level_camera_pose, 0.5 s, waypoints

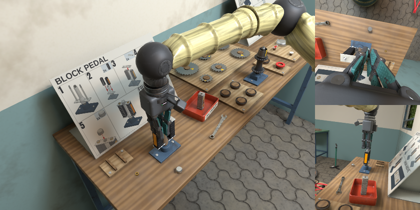R -24 520 481, 0 100 0, -80 0 -60, 9. Camera 667, -4 66 75, 100 6 0
R494630370500600500420500440009

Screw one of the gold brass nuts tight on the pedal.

R493630370500600500409500459000
